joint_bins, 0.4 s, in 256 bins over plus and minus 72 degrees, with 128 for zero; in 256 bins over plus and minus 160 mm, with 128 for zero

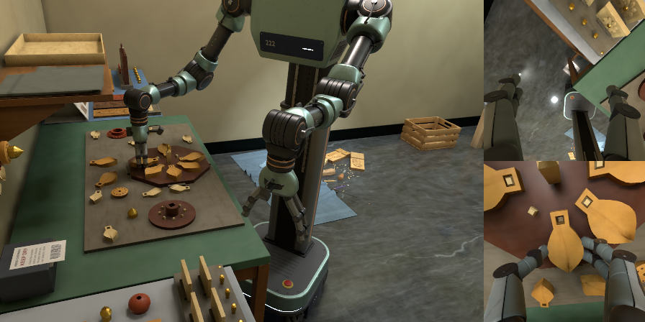R joints 2 28 88 28 -90 -46, 427 -411 51, 0 0 -100, 70 71 0, 46, tips 0 -31 145, 12 32 146, -12 32 146. L joints 51 0 48 0 -98 90, 656 237 191, 0 0 -100, 0 -100 0, 126, tips 0 75 145, 12 -74 147, -12 -74 147. Torso joints 802. Base. Camera 1312 516 720, -77 -44 -47, -52 85 5

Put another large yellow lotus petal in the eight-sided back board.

128 127 126 127 130 127 63 128 128 128 128 128 128 128 128 128 128 128 128 128 128 128 255 128 128 128 128 128 128 128 128 128 128 128 128 128
